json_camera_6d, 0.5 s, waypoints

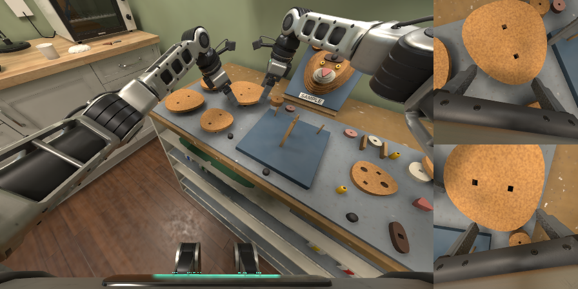R 177 -202 552, -18 58 79, 28 -74 61, 109. L 49 -187 547, 50 42 76, 32 72 -61, 104. Base. Head 0 50. Camera 354, 0 -64 -77
{"right": {"position": [0.177, -0.202, 0.552], "rotation": [-0.942, -0.333, 0.028, 0.279, -0.740, 0.612], "gripper": 0.109}, "left": {"position": [0.049, -0.187, 0.547], "rotation": [0.805, -0.547, -0.230, 0.317, 0.724, -0.612], "gripper": 0.104}, "base": [0.000, 0.000, 0.000], "head": [0.001, 0.872]}

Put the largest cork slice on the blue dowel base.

{"right": {"position": [0.204, -0.183, 0.456], "rotation": [-0.942, -0.336, 0.010, 0.270, -0.738, 0.619], "gripper": 0.104}, "left": {"position": [0.085, -0.171, 0.449], "rotation": [0.855, -0.495, -0.152, 0.313, 0.728, -0.610], "gripper": 0.103}, "base": [0.000, 0.000, 0.000], "head": [0.001, 0.872]}
